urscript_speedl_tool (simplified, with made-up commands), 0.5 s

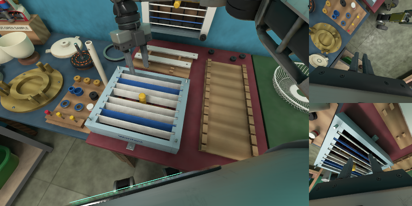R -52 327 356, 15 94 -30, 77 8 63, 46. L -409 165 143, 0 100 0, 23 0 -97, 13. Base. Head -13 57. Camera 442, 0 84 54, 100 0 0

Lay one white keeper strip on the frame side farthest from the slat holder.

right: speedl(in_tool([0.048, 0.168, -0.027, -0.18, 0.31, -0.61]), a=5)
right: rq_move(147)
left: speedl(in_tool([0.000, 0.000, 0.000, 0.00, 0.00, 0.00]), a=5)
left: rq_move(226)
set_base([0.000, 0.000, 0.000])
set_head([0.00, 0.00])
